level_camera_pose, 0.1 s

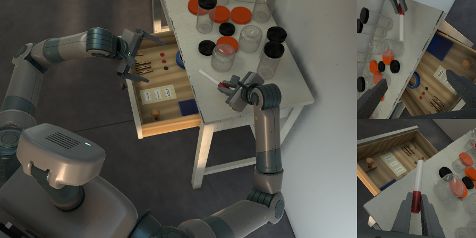R 192 1093 767, -35 70 62, 61 -34 72, 17. L -61 1027 823, 56 75 34, -41 61 -67, 128. Camera 2012, 2 87 50, 100 -3 0
R548773442465570562561466572017 L485757456556575534459561433128

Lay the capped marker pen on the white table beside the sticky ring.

R556780444462574556570483569000 L480757458556575534459561433128
